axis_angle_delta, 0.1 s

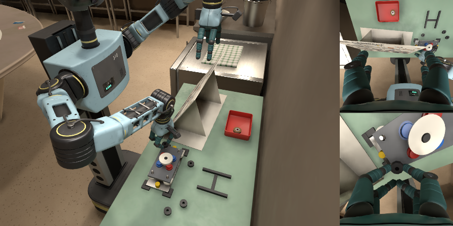R 373 -104 71, -9 5 -99, -43 -90 0, 19, tips 18 -16 131, 19 19 131, -19 5 127, -19 -6 127. L 491 88 402, 0 0 -100, 0 -100 0, 112, tips 19 66 131, 19 -66 131, -19 -66 131, -19 66 131. Base. Camera 640 -609 729, -30 68 -67, 93 37 -5

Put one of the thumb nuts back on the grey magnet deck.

right position: 0.0 0.0 -0.3; rotation: 0.03 -0.73 0.68 0.1; gripper: 0.4; thumb: 0.0 1.3 -0.5; index: 0.0 -2.1 -0.9; middle: 0.0 -0.8 -0.4; ring: 0.0 0.8 -0.4
left position: 0.0 0.0 0.0; rotation: 0.09 0.99 -0.07 0.1
